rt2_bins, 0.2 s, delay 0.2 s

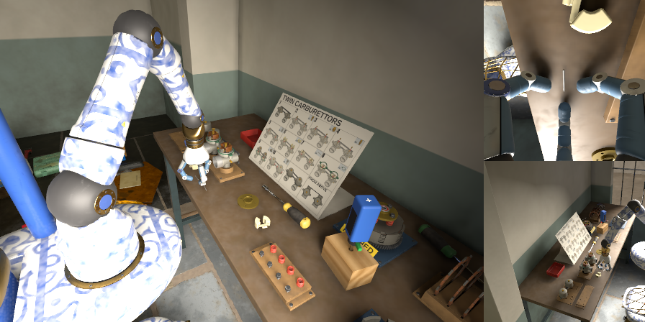R 384 285 840, 0 0 -100, 85 -52 0, 37, tips 0 -27 133, 23 13 132, -22 13 133. Base. Camera 120 -476 1410, 43 73 -52, 87 -50 2

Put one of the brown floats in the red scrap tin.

0 128 128 130 128 128 128 191 128 128 128 128 128 128 128 128 128 128 128 128
